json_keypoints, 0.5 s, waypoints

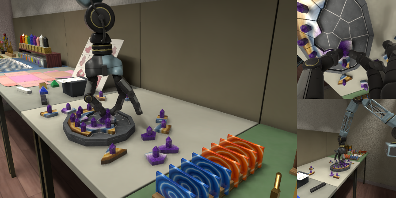R 665 -36 922, 4 -3 -100, 86 -51 5, 10, tips 0 -19 175, 30 95 176, 0 14 178, -30 95 176. Base. Camera 279 -646 1171, 65 70 -29, 74 -68 1
{"arm": {"points": [659.6, -33.1, 1042.0, 652.0, -28.9, 921.4, 677.4, -43.9, 922.9], "thumb": [0.0, -19.2, 175.1], "index": [30.3, 95.5, 175.7], "middle": [0.0, 13.6, 177.8], "ring": [-30.3, 94.8, 176.5]}, "base": [0.0, 0.0, 0.000]}

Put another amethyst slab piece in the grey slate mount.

{"arm": {"points": [660.1, -33.2, 1030.4, 657.2, -31.5, 910.0, 674.3, -41.7, 911.1], "thumb": [0.0, -6.7, 169.8], "index": [30.3, 95.7, 175.7], "middle": [0.0, -7.6, 168.0], "ring": [-30.3, 94.4, 176.7]}, "base": [0.1, 0.0, 0.000]}
